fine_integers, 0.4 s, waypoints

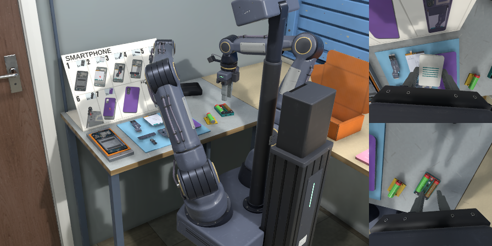R 348 -262 69, 0 0 -100, 22 -98 0, 32. L 456 -11 82, 0 0 -100, -41 -91 0, 57. Base. Camera -664 972 808, 63 -61 -48, -69 -72 1
34810,-26167,6925,31206,3474,-22,3164,45650,-1143,8239,-30691,6658,4,5732,0,0,0

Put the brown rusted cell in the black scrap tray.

35643,-25302,6925,30951,-5454,51,2195,45696,-1196,8167,-30693,6659,8,4750,20,-13,-1
